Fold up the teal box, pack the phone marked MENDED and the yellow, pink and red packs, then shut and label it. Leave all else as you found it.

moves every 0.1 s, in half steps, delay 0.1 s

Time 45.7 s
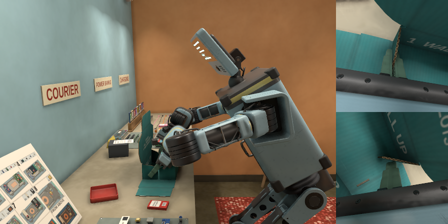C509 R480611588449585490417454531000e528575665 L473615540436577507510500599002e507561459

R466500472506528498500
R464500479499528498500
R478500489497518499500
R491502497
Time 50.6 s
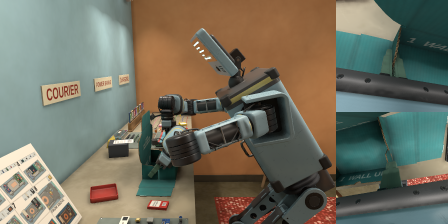C509 R493597601499600495509505599000e528560672 L473615539436576507510500599002e507561459

R494530611
R494538604504500499500
R497538590504500499500e553502548
R497530566
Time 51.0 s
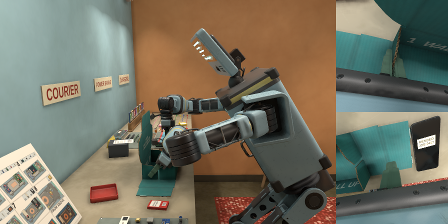C509 R492603623500600498509502600000e540561684 L473615539436576507510500599002e507561459

R497518541
R496510519
R497504507502500499500
hold
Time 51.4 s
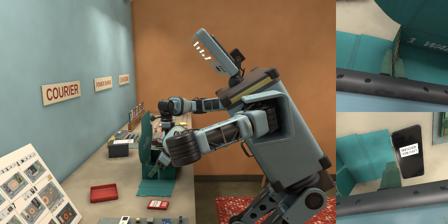C509 R492606631500600499508501600000e544561687 L473615539436576507510500599002e507561459

hold
hold
R499500498
R498500497
R498500497
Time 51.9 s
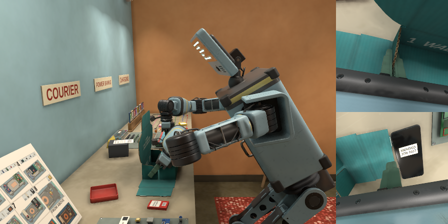C509 R492606631500600500508500600000e543561687 L473615539436576507510500599002e507561459

hold
hold
R502514499500502500500
R505528497
R509544496
